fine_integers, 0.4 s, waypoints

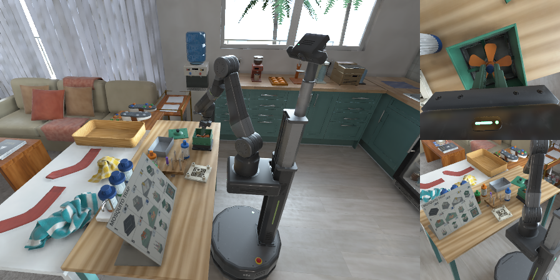R 357 -323 110, 18 -5 -98, -25 -97 0, 16. Base. Camera 203 939 876, 7 -84 -55, -100 -8 0
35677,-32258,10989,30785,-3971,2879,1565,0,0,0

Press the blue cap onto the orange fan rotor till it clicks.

35650,-32245,10316,30784,-3978,2885,12,2,3,1
